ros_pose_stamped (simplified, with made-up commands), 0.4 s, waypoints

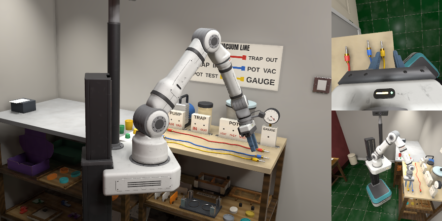R 585 132 76, 31 -26 -91, -64 -77 0, 36. Base. Camera -162 -1274 636, 21 95 -25, 98 -20 4
pose: {position: {x: 0.5847, y: 0.1322, z: 0.0758}, orientation: {x: 0.919, y: -0.334, z: 0.196, w: 0.072}}
gripper: {position: 0.0364}
base: {forward: 0.0000, left: 0.0000, turn_left: 0.000}

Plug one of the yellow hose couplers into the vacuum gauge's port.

pose: {position: {x: 0.6000, y: 0.1455, z: 0.0141}, orientation: {x: 0.923, y: -0.324, z: 0.195, w: 0.070}}
base: {forward: -0.0003, left: 0.0000, turn_left: 0.000}
